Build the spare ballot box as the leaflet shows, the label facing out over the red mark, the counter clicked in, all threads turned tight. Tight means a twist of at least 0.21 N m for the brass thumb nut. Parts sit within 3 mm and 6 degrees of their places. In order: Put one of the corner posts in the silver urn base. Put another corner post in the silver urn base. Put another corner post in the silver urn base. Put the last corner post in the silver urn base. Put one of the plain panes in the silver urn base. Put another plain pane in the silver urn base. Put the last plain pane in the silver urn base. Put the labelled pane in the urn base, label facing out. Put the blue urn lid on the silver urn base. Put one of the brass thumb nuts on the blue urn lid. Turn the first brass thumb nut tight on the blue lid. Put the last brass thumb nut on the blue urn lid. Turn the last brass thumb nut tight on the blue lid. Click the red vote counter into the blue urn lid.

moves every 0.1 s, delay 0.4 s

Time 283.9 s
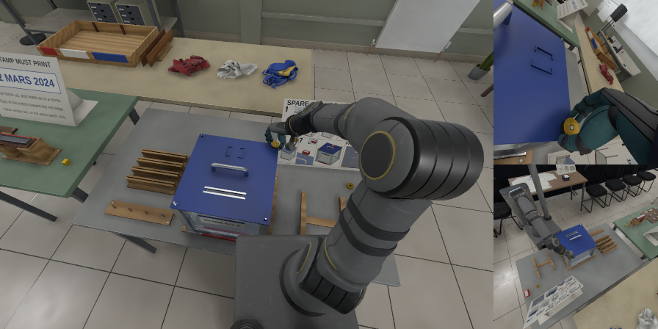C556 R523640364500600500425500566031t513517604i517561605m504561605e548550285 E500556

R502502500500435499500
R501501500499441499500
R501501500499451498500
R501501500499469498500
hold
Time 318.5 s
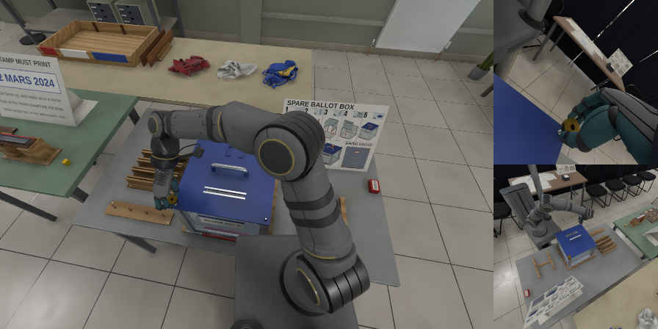C556 R447636308500600500471500404020t513522604i518554605m503555605e516562298 E500556

R501503500
R502503500
R502503500
hold
hold
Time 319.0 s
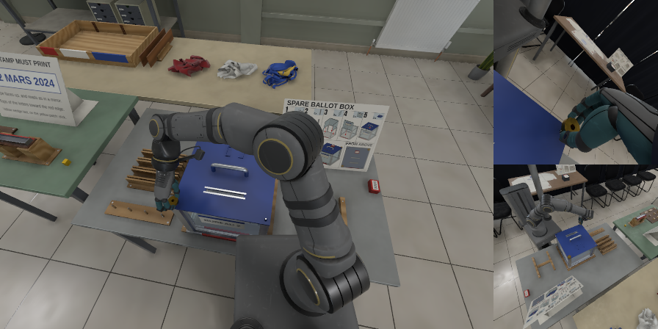C556 R447638308500600500471500404020t513522604i518554605m503555605e515563299 E500556

hold
R501502500
R501505500
hold
hold
hold
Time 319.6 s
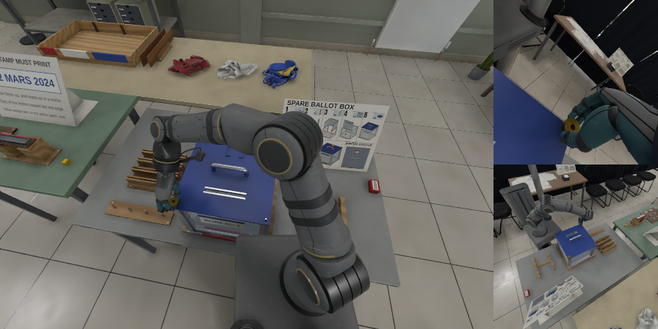C556 R447639308500600500471500404020t513522604i518554605m503555605e515563299 E500556

R501500500500515500500
R500499500500531500500
R500499500500549500500
R500500500500558500500
R499500500500564500500
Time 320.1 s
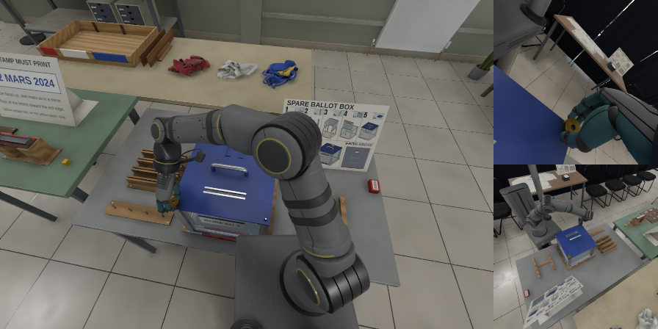C556 R447640308500600500470500404020t513522604i518553605m503555605e515563300 E500556

R499500500500565500500
R500500501500563500500
R500500501501560500500
R501500501501550500500
R501500501501539500500
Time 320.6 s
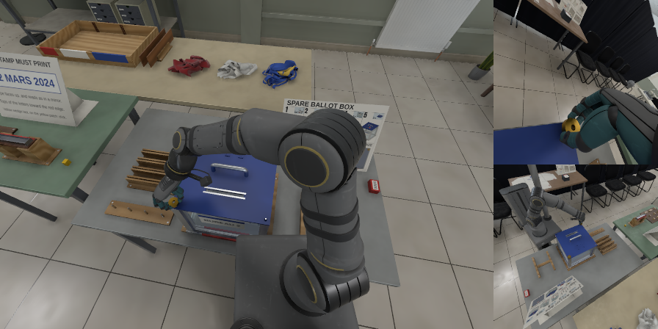C556 R446640308501600500412500453020t513522604i518553605m503555605e523554290 E500556

R501500501500530500500
R501500501500526500500
R501500501500525500500e493500481
R501500501500526500500
R501500501500527499500
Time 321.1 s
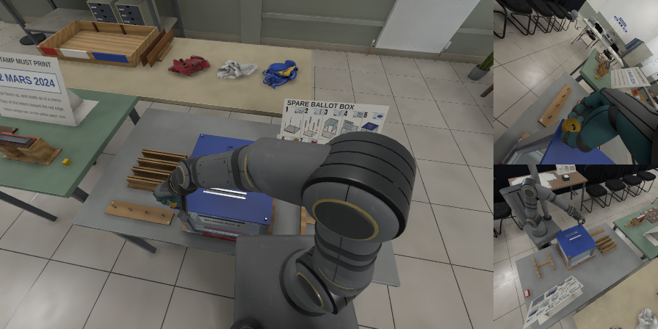C556 R446640308500600500404501529020t512522604i518554605m503556605e527547273 E500556

R501500502501529499500
R501500503502528499500
R502500503502532499500
R501500503501543499500
R502500504501555499500
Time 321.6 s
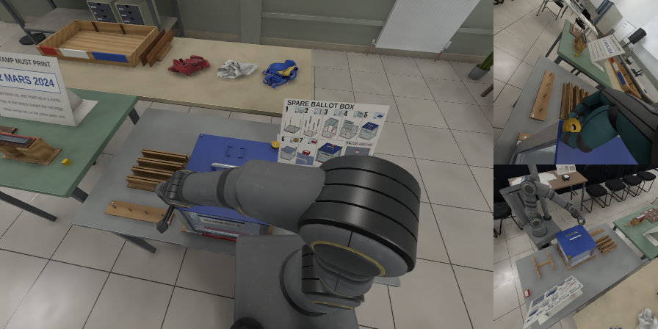C556 R445640308499600498423501564020t511523604i518553605m503557605e525547266 E500556

R502499504501563499500e457517482
R502499503501565499500
R502499503501565499500
R503500502501565499500
R503500502500565499500
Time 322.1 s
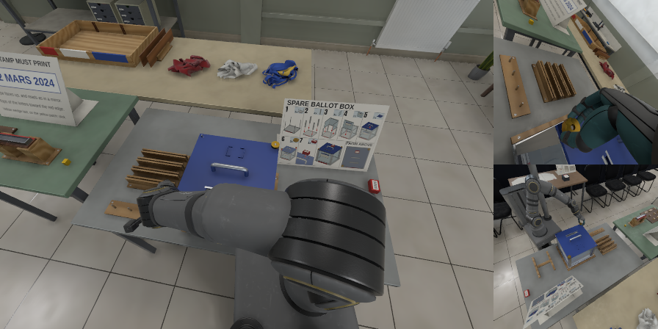C556 R445640309499600499475501597020t513522604i518554605m503556605e518549261 E500556

R503500502500563500500
R503500501500556500500
R503500501500545500500
R502500500499527500500
R502499500499512500500
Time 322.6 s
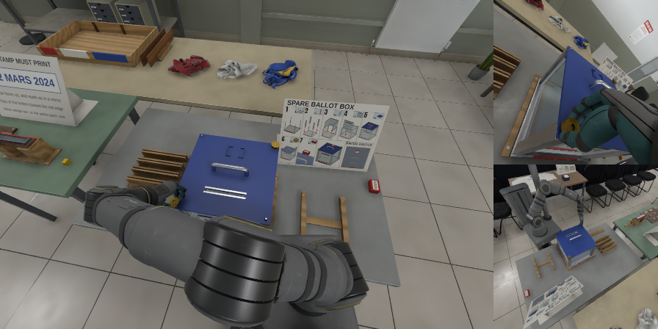C556 R446640310500600500568500573020t513522604i518553605m503556605e498560257 E500556

hold
hold
R502499499500498500500t503520493i499487495m501492497
R502498498t501509498i499494498m500496499
R502498498500497500500t499500500i500501500m500501500
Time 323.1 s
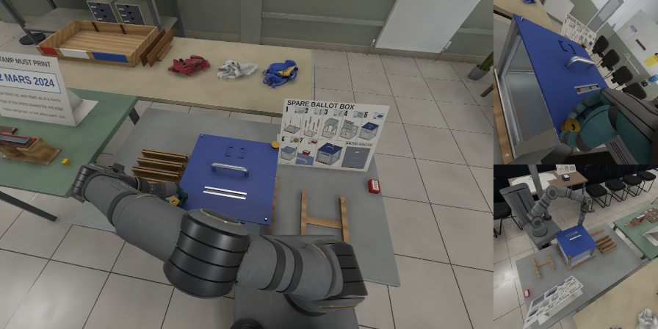C556 R446640310500600500595500530020t513522604i518553605m503555605e488570262 E500556

R501498498500496500500t499499500
R501498499500492500500t499499500i500501500m500502500
R501499499500486500500t499499500i500502500m500503500
R501499500500475500500t499497500i500503500m500504500
R501499500500463500500i500503500
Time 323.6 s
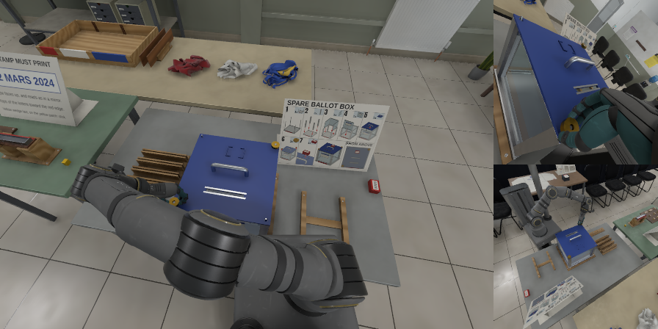C556 R446640309500600500595500532023t515520605i518555605m503556605e488570262 E500556

R500499500500450500500t499497499m500502500
R501499501500440500500t499499500i500502500
R501499501500435500500t499501500
R501499500500434500500
R500499499500434500500m501500500
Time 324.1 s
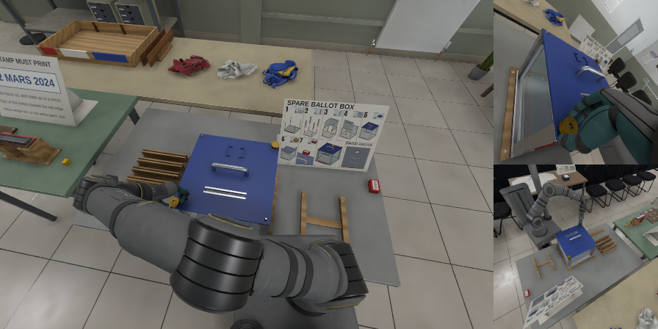C556 R446640309500600500579500561030t514517605i518559605m503560605e492565259 E500556

R500500500500434500500
R501500500499437501500
R502500500499440501500
R502499500499450501500
R501499501500461500500
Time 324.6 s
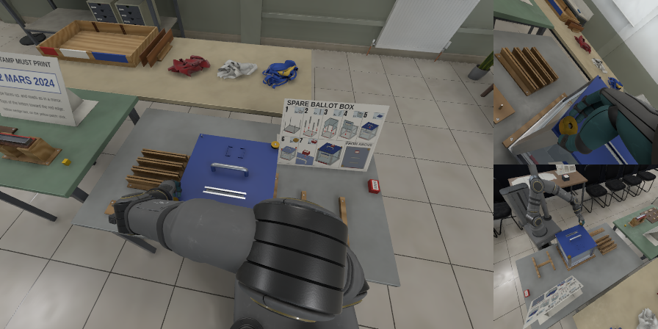C556 R446640309501600500494500600031t513517604i518560605m503561605e510552258 E500556

R501499502500470500500
R501499502500474500500i499500500
R502499502500475501500
R501499502500473500500e507501518
R501500501500471500500
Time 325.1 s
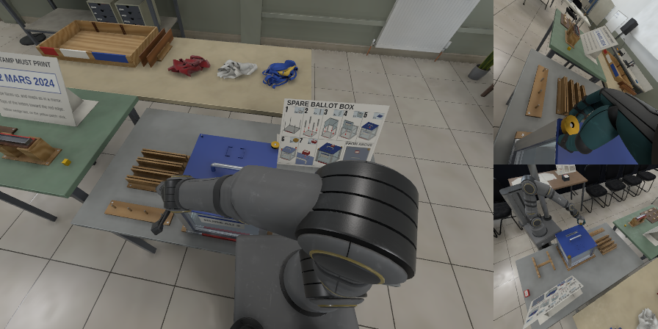C556 R446640308501600500425501566031t513517604i518561605m504561605e524547264 E500556

R501499501499468500500
R500498500499466501500
R500498500499460501500
R500499500499449501500
R501500501499439501500
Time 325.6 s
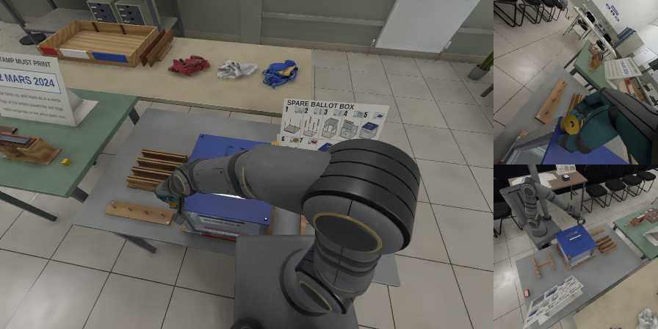C556 R447640309501600501405501531031t513517604i517561605m504561605e527547271 E500556

R501499502499434501500
R502500502500434500500
R502500501500434500500
R502501501500434499500
R502501501500434499500
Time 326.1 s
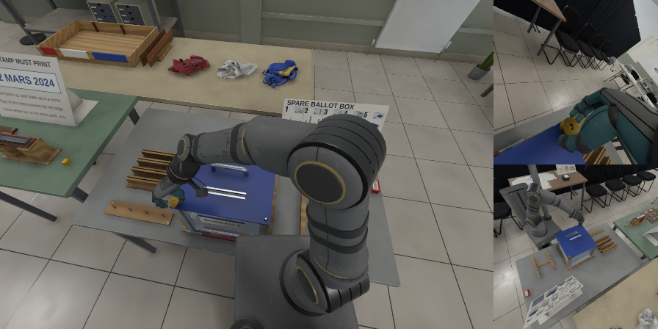C556 R446639308500600500408500461031t513517604i517561605m504561605e525550283 E500556

R502501502501437499500
R502501501501444499500
R501500501501458499500
R501500500500477499500
hold
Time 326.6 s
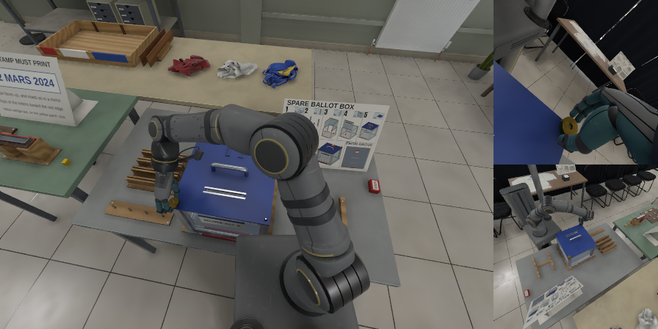C556 R446639309499600499484499401031t513517604i517561605m504561605e514564300 E500556

hold
R501500500501500500500
hold
hold
hold
